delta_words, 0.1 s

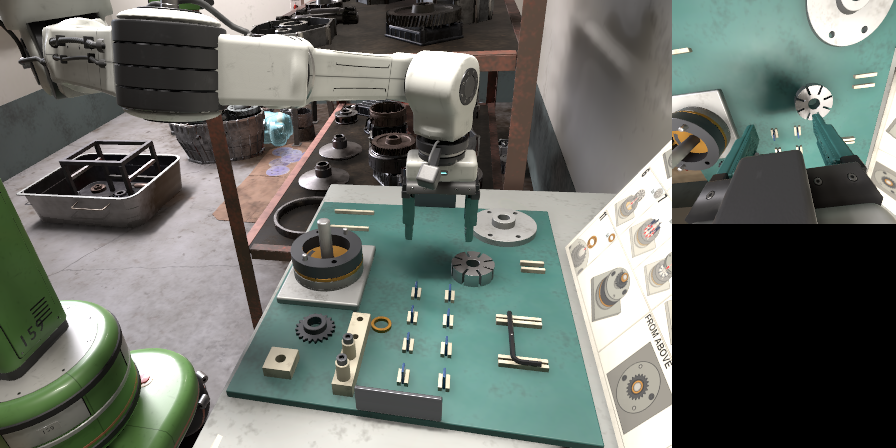R 123 409 638, -1 100 0, 98 1 -18, 78. Base. Camera 507, -4 52 85, 100 8 0

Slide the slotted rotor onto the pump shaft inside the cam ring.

R right 42 down 25 near 4 ccw 13 tipright 1 B500500500
